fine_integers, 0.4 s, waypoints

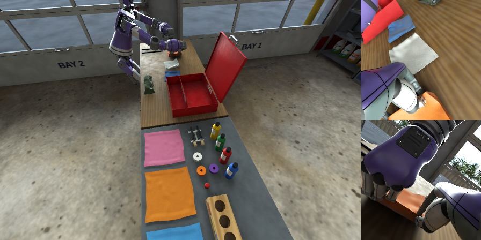R 548 -163 904, 0 31 -95, 0 95 31, 0, tips 17 40 123, 18 56 124, 6 45 63, -10 43 55. L 445 -162 903, 0 32 -95, 0 95 32, 0, tips 13 -41 122, 16 -58 124, 7 -45 63, -10 -43 56. Base. Camera 262 -1851 1734, 10 64 -76, 98 -18 -2
54833,-16317,90361,75,31006,4962,0,1653,4047,12274,1847,5558,12439,650,4467,6263,-1023,4293,5547,44550,-16176,90270,76,30990,5093,0,1343,-4143,12198,1603,-5784,12391,675,-4477,6285,-1019,-4328,5573,0,0,0

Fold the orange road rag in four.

54823,-17875,89135,84,30949,5348,0,1689,5481,11766,1930,4035,11787,649,4468,6304,-1022,4297,5539,44482,-17819,89101,75,30967,5454,0,1656,-5332,11749,1868,-4418,11832,666,-4403,6350,-1015,-4252,5629,-41,-31,-2
